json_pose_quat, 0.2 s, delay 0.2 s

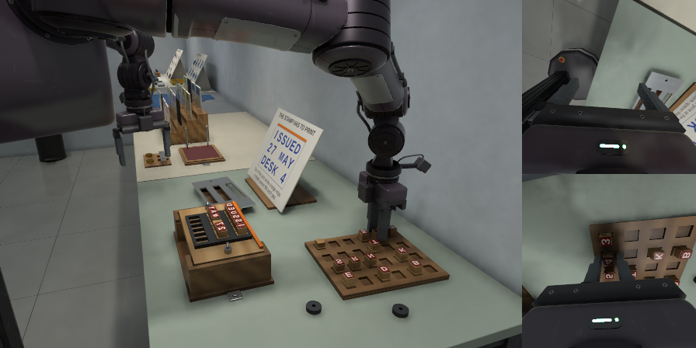R 586 -287 790, 0 0 -100, -45 -89 0, 28. L 330 256 891, 0 0 -100, 99 -13 0, 110. Base. Camera -87 -661 1203, 63 69 -36, 74 -67 -1
{"right": {"position": [0.586, -0.287, 0.790], "rotation": [0.000, 0.972, -0.234, 0.000], "gripper": 0.028}, "left": {"position": [0.330, 0.256, 0.891], "rotation": [0.000, -0.752, -0.660, 0.000], "gripper": 0.110}, "base": [0.000, 0.000, 0.000]}

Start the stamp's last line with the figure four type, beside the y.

{"right": {"position": [0.586, -0.286, 0.790], "gripper": 0.000}}
